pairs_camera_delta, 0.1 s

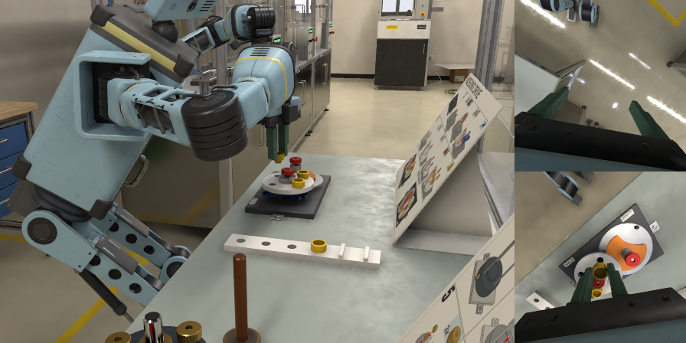R 46 -43 1119, 2 95 32, 66 -26 71, 27. L 14 -271 1578, 1 95 33, -6 -33 94, 110. Base. Camera 422, -1 -95 -32

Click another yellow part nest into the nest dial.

R: position x=+0 y=+7 z=+2 grip=-10 | base forward=+0 left=+0 turn_left=+0.0
